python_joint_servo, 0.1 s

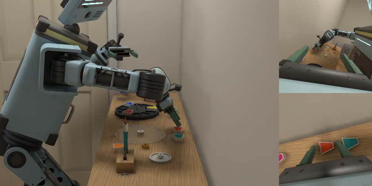R joints 109 35 -99 112 -132 84 99, 544 -159 57, 51 -15 -85, -27 -96 0, 68. L joints 32 52 14 121 -47 70 -48, 395 251 288, 14 -99 -7, -99 -14 3, 110. Torso joints 417. Base. Camera -11 -1709 621, 23 94 -26, 97 -24 0
right.servo_j([1.900, 0.608, -1.730, 1.956, -2.309, 1.469, 1.726])
right.gripper.move(0.068)
left.servo_j([0.563, 0.914, 0.244, 2.112, -0.815, 1.215, -0.845])
left.gripper.move(0.110)
torso.move(0.417)
base.move(0.000, 0.000, 0.000)

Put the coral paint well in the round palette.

right.servo_j([1.869, 0.601, -1.744, 1.938, -2.345, 1.450, 1.735])
